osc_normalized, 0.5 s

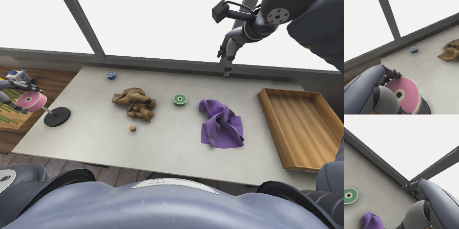R 502 -160 282, 0 0 -100, 100 0 0, 96, tips 15 -12 123, 21 106 124, 4 106 125, -13 107 122, -28 104 102. L 398 630 147, 7 -33 -94, -99 8 -10, 91, tips 15 7 124, 21 -99 126, 4 -99 126, -13 -96 121, -28 -97 106. Base. Head 3 58. Camera 118 3 535, 53 3 -85, 6 -100 0

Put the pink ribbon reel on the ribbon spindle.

[0.000, 0.000, 0.000, 0.000, 0.000, 0.000, -1.00, 0.000, 0.000, 0.000, 0.000, 0.000, 0.000, 0.000, 0.000, 0.000, 0.000, 0.000, 0.000, 0.000, 0.000, 0.000, -0.026, -0.009, -0.116, -0.005, -0.049, 0.015, -0.58, 0.000, 0.000, 0.000, 0.000, 0.000, 0.000, 0.000, 0.000, 0.000, 0.000, 0.000, 0.000, 0.000, 0.000, 0.000, 0.000, 0.000, 0.000, 0.000, 0.000]
